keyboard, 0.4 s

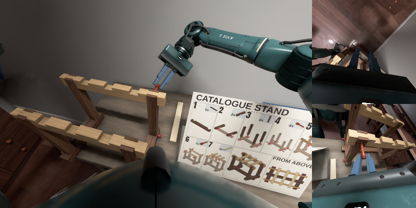R 11 287 352, -59 58 -57, -79 -57 23, 14. L -445 219 290, -25 97 -6, -25 0 97, 26. Base. Head 0 48. Camera 1346, 0 74 67, 100 0 0

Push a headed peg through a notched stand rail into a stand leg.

R> a1 r1 s3 i1 x2
